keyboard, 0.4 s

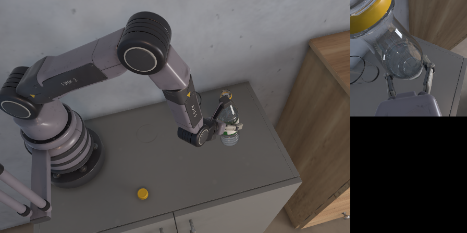R 117 734 484, 54 63 55, 79 -17 -58, 59. Camera 853, -5 82 57, 100 6 0

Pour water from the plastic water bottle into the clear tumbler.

> a3 f8 w17 k10 l13 x3
